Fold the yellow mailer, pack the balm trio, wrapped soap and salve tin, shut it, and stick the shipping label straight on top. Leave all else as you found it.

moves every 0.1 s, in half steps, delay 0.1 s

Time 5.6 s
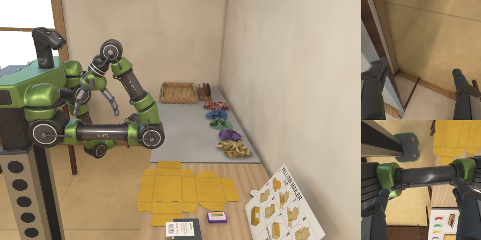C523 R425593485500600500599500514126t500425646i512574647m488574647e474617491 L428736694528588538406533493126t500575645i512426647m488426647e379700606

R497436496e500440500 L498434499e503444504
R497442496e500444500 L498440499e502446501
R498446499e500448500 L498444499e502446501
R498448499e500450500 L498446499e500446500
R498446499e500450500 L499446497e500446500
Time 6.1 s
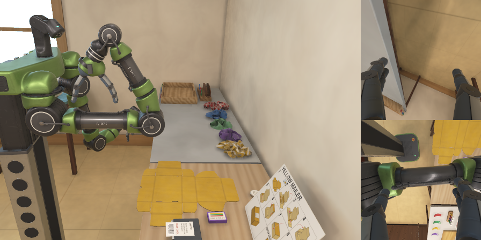C523 R425580485500600500599500514126t500425646i512574647m488574647e474604491 L428723694528588538406533493126t500575645i512426647m488426647e379688606

R496444498e500448500 L499444497e502446501
R497446496e500448500 L499446497e502446501
R497446496e500448500 L498444499e502446501
R497448496e500452500 L498446499e502446501
R496446498e500450500 L498444499e502446501
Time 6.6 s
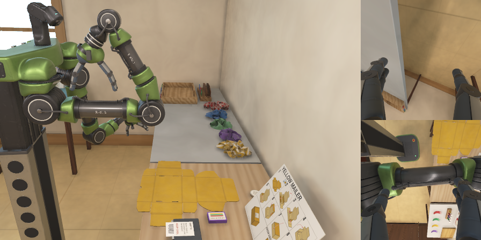C523 R425569485500600500599500514126t500425646i512574647m488574647e474592491 L429712694528588538406533493126t500575645i512426647m488426647e379677606

R496446498e500448500 L498444499e502446501
R496446498e500448500 L498444499e502446501
R496448498e500450500 L498446499e500446500
R497446496e500450500 L498446499e500446500
R499444497e500448500 L498444499e500446500
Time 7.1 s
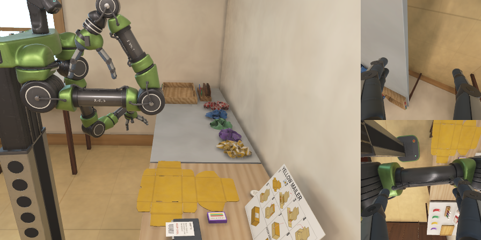C523 R425558485500600500599500514126t500425646i512574647m488574647e474581491 L429700694528588538406533493126t500575645i512426647m488426647e379666606

R499444497e500448500 L497444496e500446500
R496446498e500448500 L499444497e502446501
R496450498e500452500 L499448497e500446500
R496458498e498462499 L498456499e500446500
R497468496e498472499 L498468499e498458499
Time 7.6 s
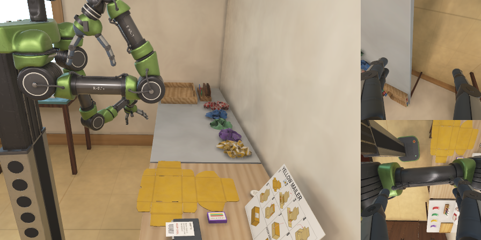C523 R425546485500600500599500514126t500425646i512574647m488574647e474570491 L429689694528588538406533493126t500575645i512426647m488426647e379654606

L496482498e500474500
hold
hold
hold
B501502498
